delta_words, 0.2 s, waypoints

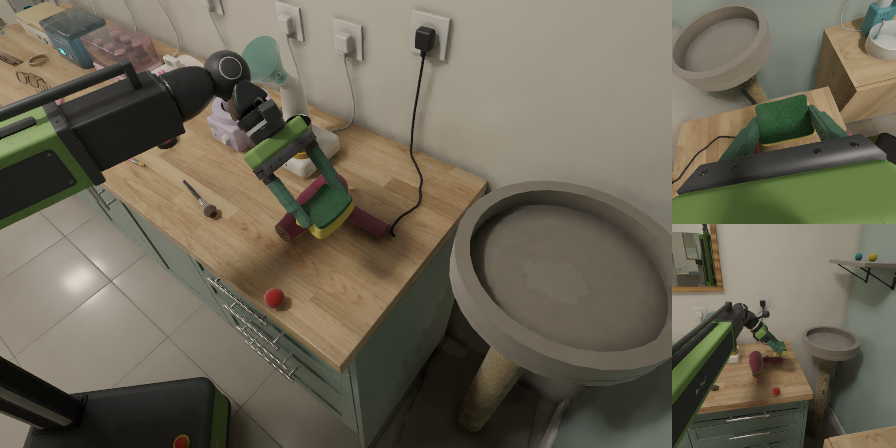R -65 515 478, 52 74 -43, -65 1 -76, 79. Camera 1538, -6 76 64, 100 8 0

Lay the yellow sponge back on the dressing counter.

R left 112 away 16 cw 17 tipleft 1 close 1
